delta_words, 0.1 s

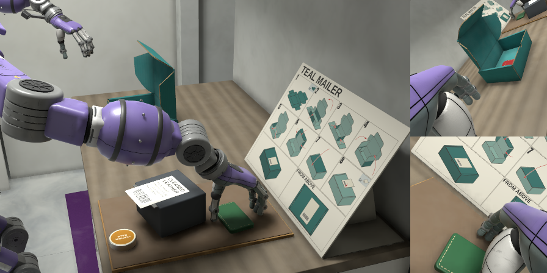R 66 603 868, 1 100 0, 91 -1 42, 82, tips 15 -2 125, 21 95 125, 4 96 125, -12 95 122. L -443 470 1601, 19 98 -9, -88 21 43, 79, tips 15 0 124, 21 -94 125, 4 -94 125, -12 -95 121. Base. Camera 633, 0 44 90, 100 0 0

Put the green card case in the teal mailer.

R down 9 tipaway 0 open 1t500499500m500499500r500500500 L right 0 open 1t500500500i500500501m500501500r500500500 B500500500
